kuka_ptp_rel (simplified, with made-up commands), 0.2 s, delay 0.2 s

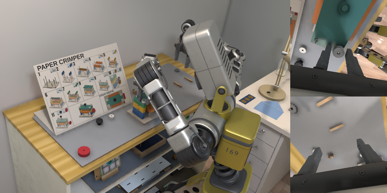R joints 119 86 -99 90 -88 110 -55, 359 -517 169, 0 1 -100, -86 51 0, 80. L joints 128 -15 -119 75 -41 69 153, 387 -124 131, 0 0 -100, -99 12 0, 33. Torso joints 327. Base. Camera -97 1053 1016, 31 -77 -56, -89 -44 10

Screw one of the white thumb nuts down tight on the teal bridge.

R: PTP_REL {A1 0.02, A2 0.05, A3 0.01, A4 0.04, A5 0.00, A6 0.02, A7 0.00}
L: PTP_REL {A1 -2.93, A2 1.29, A3 3.66, A4 0.07, A5 -4.89, A6 2.33, A7 -21.39}
L: GRIP(0.0)
